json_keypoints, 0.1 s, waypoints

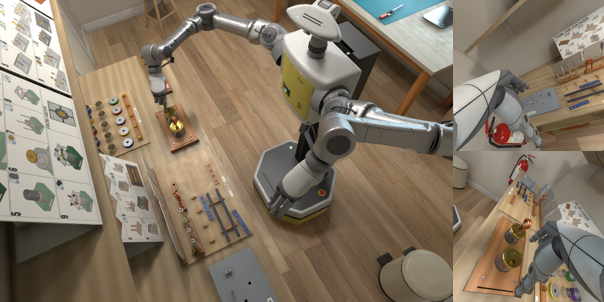R 630 -342 998, 10 -3 -99, 24 97 0, 72, tips 9 -10 133, 17 109 135, 7 47 81, -11 43 71. L 425 440 1286, 0 0 -100, -97 -26 0, 104, tips 9 10 133, 25 -112 135, 6 -113 136, -11 -113 131. Base. Camera 652 682 2061, -14 -50 -85, -91 40 -8
{"right": {"points": [617.9, -339.1, 1117.3, 619.0, -386.9, 997.9, 641.4, -297.5, 997.9], "thumb": [8.7, -10.2, 133.0], "index": [16.8, 109.1, 135.3], "middle": [6.9, 47.2, 81.0], "ring": [-10.7, 43.4, 71.1]}, "left": {"points": [424.7, 440.3, 1406.1, 365.1, 423.5, 1286.1, 484.5, 455.8, 1286.0], "thumb": [8.7, 10.3, 133.0], "index": [25.4, -112.0, 135.0], "middle": [6.3, -113.1, 135.5], "ring": [-11.4, -113.1, 131.2]}, "base": [0.0, 0.0, 0.000]}

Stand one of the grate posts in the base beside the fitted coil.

{"right": {"points": [617.9, -338.9, 1156.4, 622.2, -373.9, 1037.0, 638.2, -310.0, 1037.0], "thumb": [12.3, 9.8, 134.0], "index": [16.3, 93.5, 135.7], "middle": [7.0, 47.0, 80.5], "ring": [-10.7, 43.2, 70.8]}, "left": {"points": [424.4, 440.6, 1406.1, 364.8, 423.8, 1286.1, 484.2, 456.1, 1286.0], "thumb": [9.2, 9.6, 133.8], "index": [25.3, -111.7, 134.8], "middle": [6.9, -112.4, 134.7], "ring": [-11.4, -113.3, 131.1]}, "base": [-0.6, 0.6, 0.000]}
